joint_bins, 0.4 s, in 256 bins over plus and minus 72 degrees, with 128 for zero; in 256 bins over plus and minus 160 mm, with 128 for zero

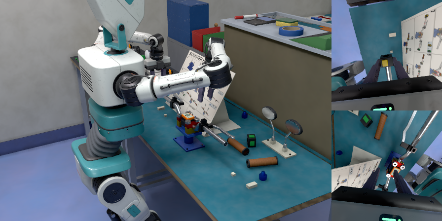R joints 106 38 -94 101 -67 83 -43, 434 -97 240, -7 24 -97, -97 -26 0, 51. L joints 111 65 -107 124 -82 87 -33, 371 276 172, 0 1 -100, 100 -1 0, 45. Torso joints 335. Base. Camera -406 -1523 930, 37 83 -41, 90 -43 -5

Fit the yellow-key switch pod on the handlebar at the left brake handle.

128 128 128 128 128 128 128 102 125 113 131 129 129 124 145 70 128 128 128 128
